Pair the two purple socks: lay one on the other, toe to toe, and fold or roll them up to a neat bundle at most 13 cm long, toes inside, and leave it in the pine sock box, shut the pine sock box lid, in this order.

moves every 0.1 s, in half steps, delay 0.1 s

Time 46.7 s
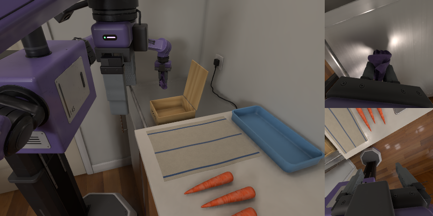C533 R485544330500600500499500400094e435525273 L504629523500600500598500483025e420566527

L511458401500480503497
L512480385500478500500
L512494379500476500497
L512500377500476500500
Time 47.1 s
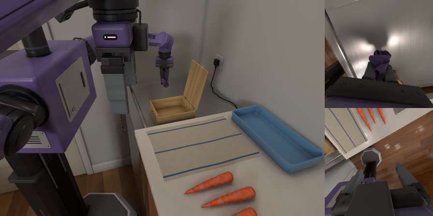C533 R485544330500600500499500400094e435525273 L506620507500600500600500493021e424564527

L512500377499474501497
L514502378497474500500
L514500378497474500497
L512500379499474499500
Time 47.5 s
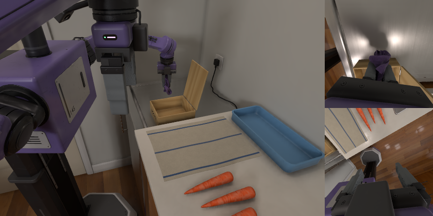C533 R485544330500600500499500400094e435525273 L509620483500600500599500510018e438559524

L512500379500476500500e580480468
L514500378500476500500
L510500399500480500500
L507500440
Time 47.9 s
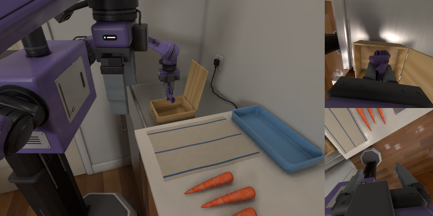C533 R485544330500600500499500400094e435525273 L511620461499600501597500525018e453555517

L502500480499494499500
hold
hold
hold
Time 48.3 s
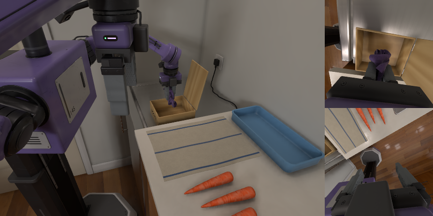C533 R485544330500600500499500400094e435525273 L511620456500600500596500529018e454554516

hold
hold
hold
hold
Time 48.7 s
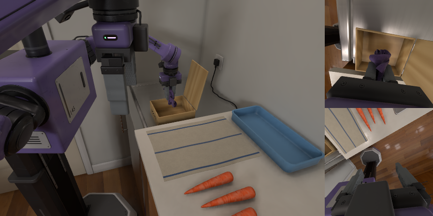C533 R485544330500600500499500400094e435525272 L512620456500600500596500529018e454554516

hold
hold
hold
hold
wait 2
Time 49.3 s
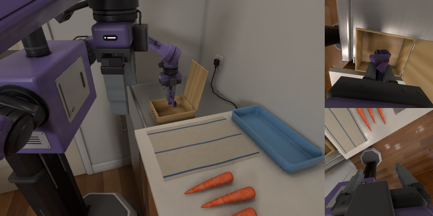C533 R485544330500600500499500400094e435525272 L512620456500600500596500529018e454554516

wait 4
L500530500500500500491
L503562500
L503588500
L503590500
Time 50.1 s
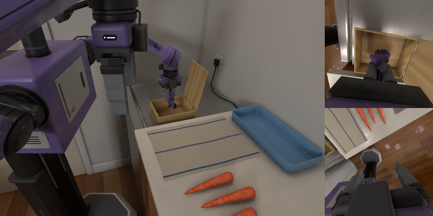C533 R485544330500600500499500400094e435525272 L512627456500600500596500528016e456557516

L503586500e514530494
L500576500e511530494
L500562500
L500548500
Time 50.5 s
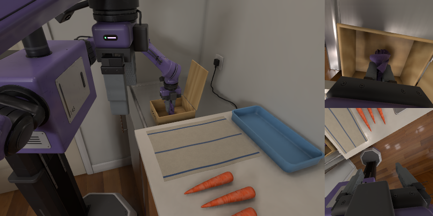C533 R485544330500600500499500400094e435525273 L512640456499600500596500528016e458560514

L500528500
L500514500500500500512
hold
hold
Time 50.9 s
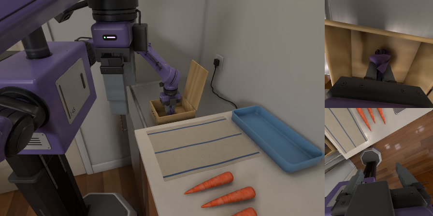C533 R485544330500600500499500400094e435525273 L512646456500600500596500528028e459562514

hold
L500504503500498500519
hold
L500502503500500500519
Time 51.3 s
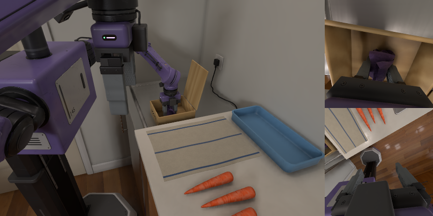C533 R485544330500600500499500400094e435525273 L512646456500600500596500528047e459562514

hold
L501498501499500501518
L500468500
L500434500
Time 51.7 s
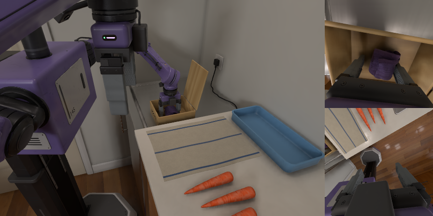C533 R485544330500600500499500400094e435525273 L512646456500600500596500528083e458562514

L500406500
L500400500503500500500e486468506
L504398501510498495500e493466502
L511398503518496492500e504462493
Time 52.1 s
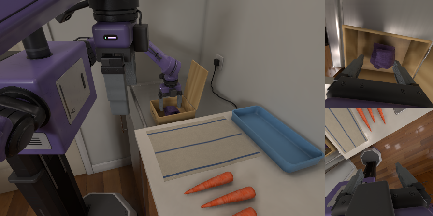C533 R485544330500600500499500400094e435525273 L512633456500600500596500529083e456558515

L523398505532492484500e519450480
L529398508543488478494e530442468
L533396509552486472500
L534394510553486470495
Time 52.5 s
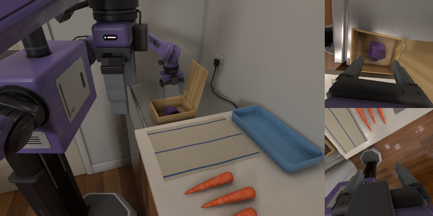C533 R485544330500600500499500400094e435525273 L515614457509598517594486532077e458550513

L534392510553486470500
L533390512553486470496
L536394512553486470500e520416423
L540402513552486472495e518428423
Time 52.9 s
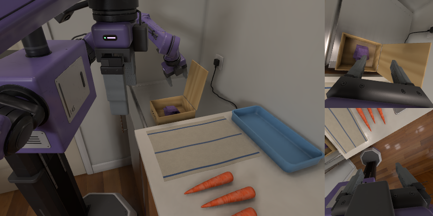C533 R485544330500600500499500400094e435525272 L522593459524582552585456530068e464530499

L556424517539490479500e521458437
L576446522525494485500e524486457
L591474529e532520475
L594494531506498497500e535536486
